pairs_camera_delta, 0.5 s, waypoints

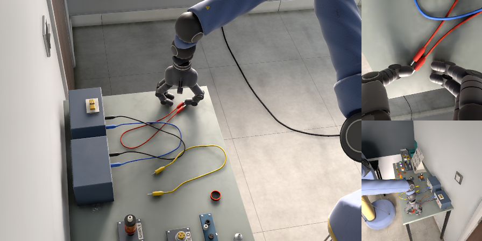R -6 -64 1660, -6 64 77, -99 -13 3, 37, tips 0 -31 158, 15 29 160, -15 29 160. Base. Camera 1248, 6 -63 -77

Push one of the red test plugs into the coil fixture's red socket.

position x=-40 y=-19 z=+14 rotation rx=+0.4 ry=+0.1 rz=+0.0 grip=+1 thumb thumb_x=+0 thumb_y=+0 thumb_z=+0 index index_x=+0 index_y=+0 index_z=+0 middle middle_x=+0 middle_y=+1 middle_z=+0 | base forward=+0 left=+0 turn_left=+0.0
